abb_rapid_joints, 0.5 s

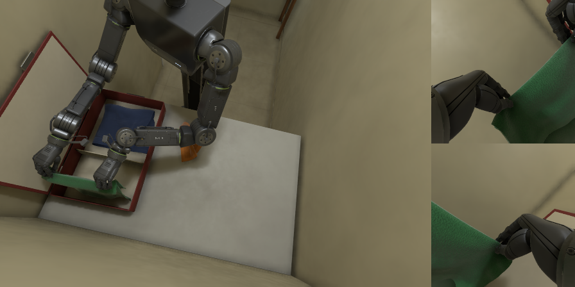R joints 33 11 -28 80 -3 -36 27, 702 -93 263, 57 10 -81, 80 15 58, 3, tips 10 28 105, 19 43 106, 3 44 108, -11 39 102, -24 40 92. L joints 28 12 -42 96 -31 -65 59, 626 81 263, 57 10 -82, -80 -14 -58, 1, tips 16 -30 105, 18 -46 106, 3 -42 106, -11 -38 102, -23 -40 92. Torso joints 862. Base. Camera 545 434 1097, -34 -12 -93, -57 82 10
T_ROB_R: MoveAbsJ [33.4,10.6,-28.4,79.7,-2.8,-36.1,26.9], vmax, fine, tool0;
T_ROB_R: g_MoveTo 3.0;
T_ROB_R: Set_thumb [10.4,28.0,104.6];
T_ROB_R: Set_index [18.6,43.2,105.9];
T_ROB_R: Set_middle [3.1,44.2,107.8];
T_ROB_R: Set_ring [-10.7,38.7,102.3];
T_ROB_R: Set_little [-23.5,39.7,92.1];
T_ROB_L: MoveAbsJ [28.1,12.0,-42.0,96.1,-31.0,-65.1,59.1], vmax, fine, tool0;
T_ROB_L: g_MoveTo 1.2;
T_ROB_L: Set_thumb [15.8,-30.1,105.2];
T_ROB_L: Set_index [18.2,-45.5,106.5];
T_ROB_L: Set_middle [3.1,-42.3,105.9];
T_ROB_L: Set_ring [-10.9,-38.1,101.9];
T_ROB_L: Set_little [-23.4,-40.1,91.7];
Set_torso [862.1];
Set_base [0.0,0.0,0.0];

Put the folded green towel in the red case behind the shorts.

T_ROB_R: MoveAbsJ [27.5,14.5,-29.4,85.5,-3.6,-36.4,29.7], vmax, fine, tool0;
T_ROB_R: g_MoveTo 0.0;
T_ROB_R: Set_thumb [18.1,65.6,83.8];
T_ROB_R: Set_index [14.0,19.7,93.1];
T_ROB_R: Set_middle [4.5,28.5,98.8];
T_ROB_R: Set_ring [-10.6,38.4,102.2];
T_ROB_R: Set_little [-23.4,39.7,92.1];
T_ROB_L: MoveAbsJ [23.0,11.6,-44.1,98.2,-35.1,-66.2,61.6], vmax, fine, tool0;
T_ROB_L: g_MoveTo 0.3;
T_ROB_L: Set_thumb [17.6,-68.1,83.0];
T_ROB_L: Set_index [15.1,-21.5,93.9];
T_ROB_L: Set_middle [4.3,-30.4,99.6];
T_ROB_L: Set_ring [-10.4,-38.6,101.7];
Set_base [-0.1,0.2,0.0];
